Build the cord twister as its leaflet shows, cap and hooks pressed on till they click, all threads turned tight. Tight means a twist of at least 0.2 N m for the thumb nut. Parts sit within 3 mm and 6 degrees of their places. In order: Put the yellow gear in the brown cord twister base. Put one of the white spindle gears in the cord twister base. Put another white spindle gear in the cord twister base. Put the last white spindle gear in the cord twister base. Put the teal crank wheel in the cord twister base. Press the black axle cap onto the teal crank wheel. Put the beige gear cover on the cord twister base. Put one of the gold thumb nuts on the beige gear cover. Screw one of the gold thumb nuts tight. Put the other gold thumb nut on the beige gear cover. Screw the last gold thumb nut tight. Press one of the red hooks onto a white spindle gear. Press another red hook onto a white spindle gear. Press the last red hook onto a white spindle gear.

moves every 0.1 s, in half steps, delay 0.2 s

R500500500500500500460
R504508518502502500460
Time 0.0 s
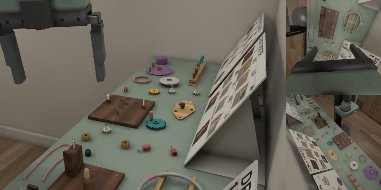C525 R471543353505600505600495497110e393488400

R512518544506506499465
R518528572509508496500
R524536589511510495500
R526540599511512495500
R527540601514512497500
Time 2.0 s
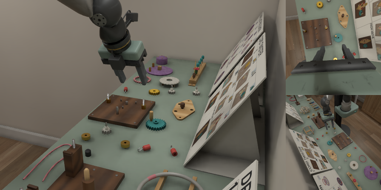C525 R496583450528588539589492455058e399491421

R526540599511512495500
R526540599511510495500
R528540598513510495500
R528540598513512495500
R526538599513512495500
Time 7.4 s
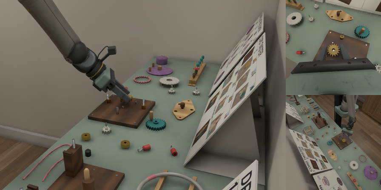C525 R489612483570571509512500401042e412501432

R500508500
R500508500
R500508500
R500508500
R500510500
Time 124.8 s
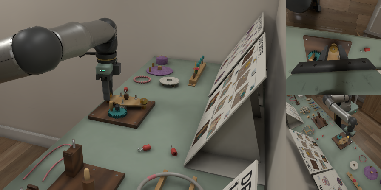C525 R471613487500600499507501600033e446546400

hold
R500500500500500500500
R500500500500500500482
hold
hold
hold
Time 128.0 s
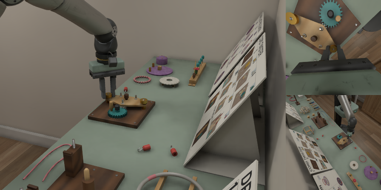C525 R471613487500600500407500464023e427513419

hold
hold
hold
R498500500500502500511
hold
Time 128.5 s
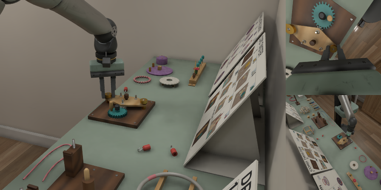C525 R471613487500600500402500478023e427513419

hold
hold
R500490500
R500462500
R505442493498494498500
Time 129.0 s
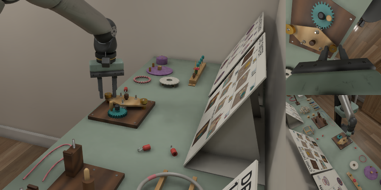C525 R470612487500600500402500479034e427512419

R514440472494480491500
R524454454492464483500
R531482436491452477500
R537506426488446476495
R538512424486442474500
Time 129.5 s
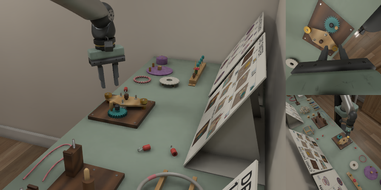C525 R475600477512599496411509456034e419504413

R538512424488442472500e474480457
R538512424488442472500e473482455
R538514424488442472500e472482459
R538512424488444472500e473484461
R540512421488444472500
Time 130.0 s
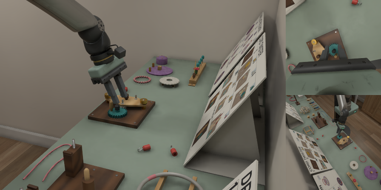C525 R486604456539592499452519414029e412499402

R540512423488444472500
R538512424488444472500
R536512424488444474500e492510446
R535514427488444476500e504534401
R537514426488444474500
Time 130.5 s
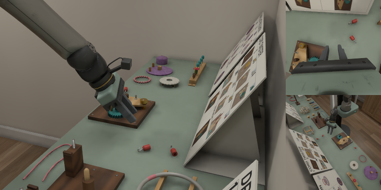C525 R496607435558580515508513401029e407498391

R534516433490448474500
R524524454494466481500
R515526474496482491500
R506516492
hold
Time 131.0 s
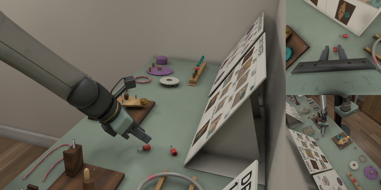C525 R504613421562571533546500411029e410512364

hold
R500500500
R500506500
R502520502
R502530502500502500492
R502526502
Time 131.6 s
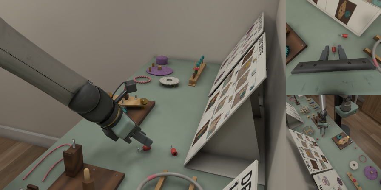C525 R504615420562571533546500411029e411515362

R500516502
R502510500
R500506500
hold
hold
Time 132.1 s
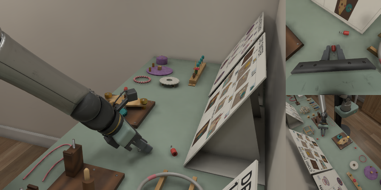C525 R504620421563571532546500411021e413520359

R500502502500502500494
hold
R502502500500500500500
R502502500500500500493
hold
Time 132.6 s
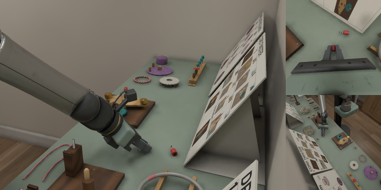C525 R504620421563571532545500411015e413520359

hold
hold
R500476502498498500500
R500452508493492497500
R495452532474472492500
R492470555451450484500
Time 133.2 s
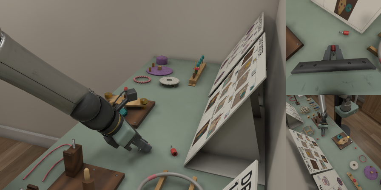C525 R504616421563571532546499411014e411514363

R491480568438438481500
R489488568436436482500
R489490570438438481500
R489490568441438483500
R489490562443442484500
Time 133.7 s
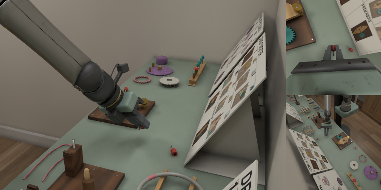C525 R502610437559576527578455456014e411499396

R491490559445446484500
R491492559447446483500
R491492561447446483500
R491492559447446483500
R489492562445444484500
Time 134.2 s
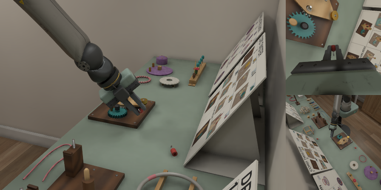C525 R499607454560578518572438530014e405495427

R490494564443442482500
R489492568440440481500
R489492570438438481500
R490492572438436479500
R491496568442440480500
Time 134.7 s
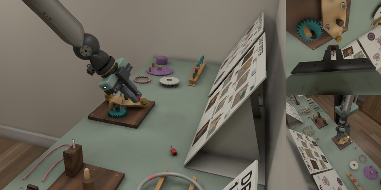C525 R497605471565575511528463588014e393499453

R493508549458458487500
R496522526476478493500
R498520509491490496500
hold
hold
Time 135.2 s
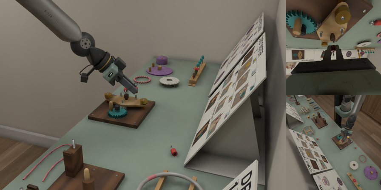C525 R495607484570571509487500599014e387505467

hold
hold
R502502502
R502504502
R502508502
R500508500
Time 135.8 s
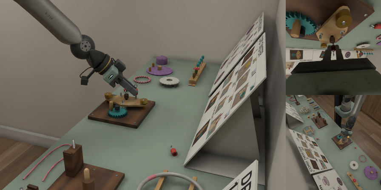C525 R495607484570570509487500599014e388505467

R500510500
R500510500
R500510500
R500510500
hold
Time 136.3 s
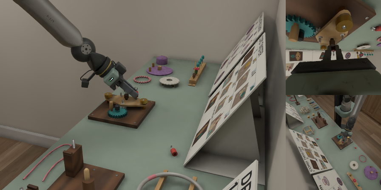C525 R495610485570570510487500599014e389507468

hold
hold
R500506500
R500510500
R500514500
R500518500
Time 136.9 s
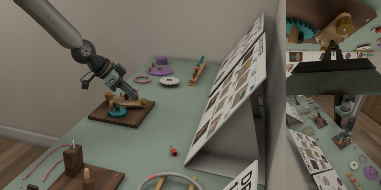C525 R495611485571570510487500599014e389507468

R500520500
R500516500
R500504500
R500494500
R500490500
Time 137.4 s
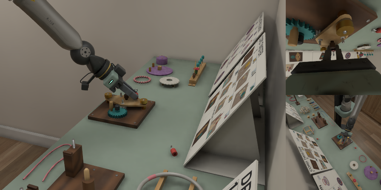C525 R495611484571570510487500599014e389507468

hold
R500496500500500500500
hold
R500498500
R500502500
R500506500500500500510
R500506500500500500509
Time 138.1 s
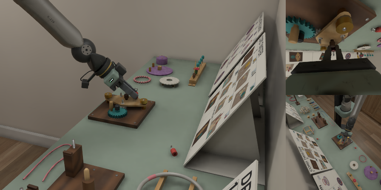C525 R495610484570571509487500599014e389507468

R500504500
hold
R500496500
R500472500
R500446498
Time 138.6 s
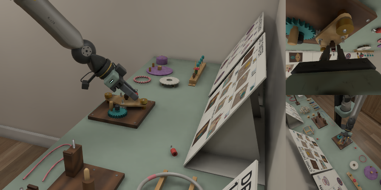C525 R495611484570571509487500599023e389507468

R501428494500504500500
R508426482500512500500
R521456448500532500500
R532494415500552500500
R538516403500562500500
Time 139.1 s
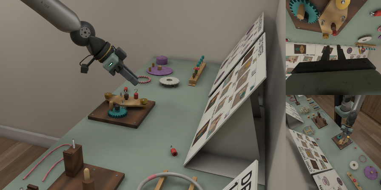C525 R497595478571571501499500600023e382503466

R539520399500564500500
R539524399498564498500
R538526397498564498500
R539526399500564500500
R538526395500564500500
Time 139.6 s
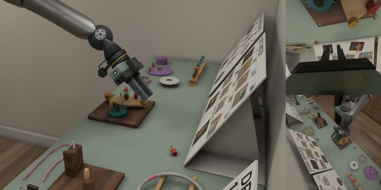C525 R508601451559571461555500584023e390525484

R538526397498562500500
R539526399500562500500
R537526401500560500500
R533530411500556500500
R523532437500538500500
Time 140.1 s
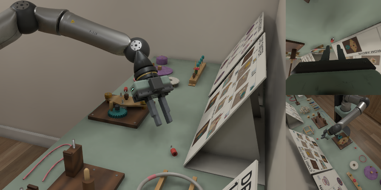C525 R518608423527571435593500538023e416548480

R511532467500520500500
R504520489
R502508498
hold
hold
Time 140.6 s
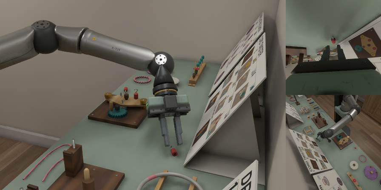C525 R522614414513571431598500519023e426557473

R502516502
R505530505500500500497
R505528503
R500516502
R500510500
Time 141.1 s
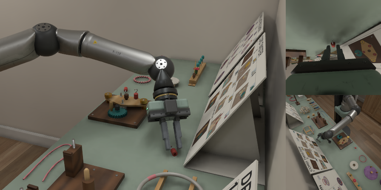C525 R522618415513571431598500519020e427559473

R500508500
hold
hold
R500500502500500500496
hold
hold
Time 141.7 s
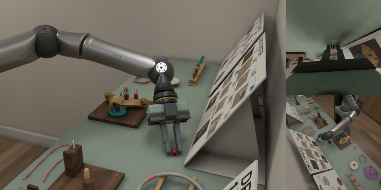C525 R522620415513571431598500519020e427560473

hold
R500500500500500500492
hold
hold
hold
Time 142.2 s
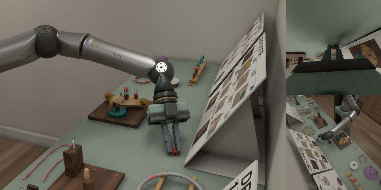C525 R522620415513571431598500519014e427560473

R494478508506502499500
R486458520516506496500
R473462543533514491500e478436503
R461480562547522489500
R453484572553524488500
R453484572554524486500
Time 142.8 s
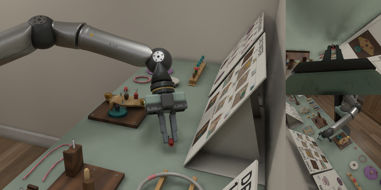C525 R518613422512581443599492511014e422547473

R453486574556524485500
R455486574557524487500
R453486572557524487500
R453486572555524488500e451424474
R453486574555522488500e452428470
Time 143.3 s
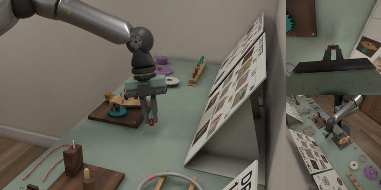C525 R505609442516598488596482481014e410523469

R453486574555522488500e454428461
R455486572556524485500e457432454
R455486574556524485500
R453488572555522488500
R456492567551522489500
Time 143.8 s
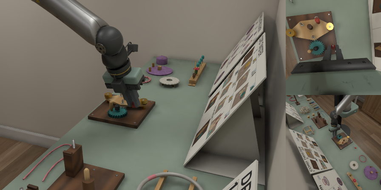C525 R492606462532589533586488451014e397504459

R471506545535516490500
R487518523519508494500
R496516509
hold
hold
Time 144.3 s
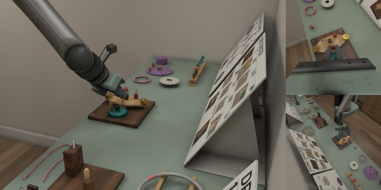C525 R484607475545571555578499437014e395501455

hold
hold
R503502503
R503504503
R502508502
R500510500
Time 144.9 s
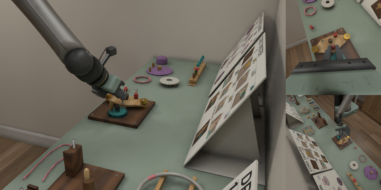C525 R484608476545571555578499437014e396501455

R500510500
R500510500
R500510500
R500508500
hold
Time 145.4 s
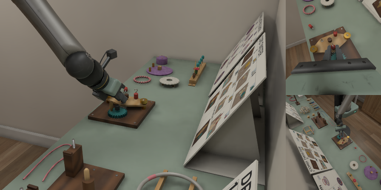C525 R484610476545571555578499437014e397503456

hold
R500506500
R500512500
R500516502
R500520502
R500518502498500502500
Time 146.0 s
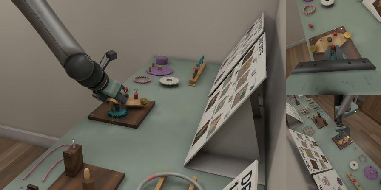C525 R484611475545570556578499437014e398503457

hold
R500506500
R500494500e490496502
R500492500
hold
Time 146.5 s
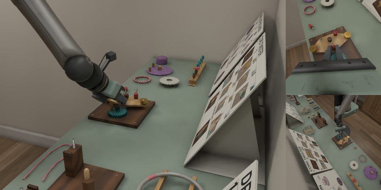C525 R484611475545570556578500437014e398503457

hold
R500502500
R500508500500500500510
R500508500500500500509
hold
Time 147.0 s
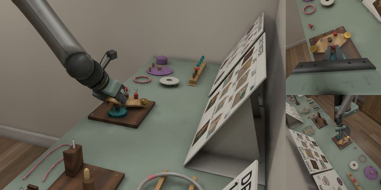C525 R484610476545571555578500437014e398503457

hold
R500496500
R500474500
R498450502
R499438513500496500500
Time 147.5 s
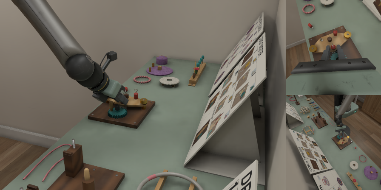C525 R484610476545571555578500437023e397502456

R500440527500488500500
R501466549500478500500
R501496567500470500506
R501516576500466500500
R499520576500464500500
